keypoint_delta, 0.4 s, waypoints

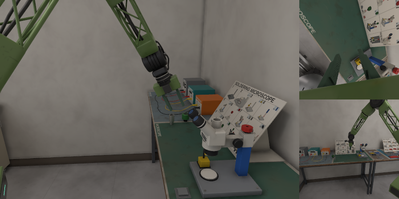R 122 295 840, 43 90 2, 90 -42 -11, 48. Base. Camera 498, 0 29 96, 100 2 0

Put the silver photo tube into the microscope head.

R533539638435503506443538490 B500500500
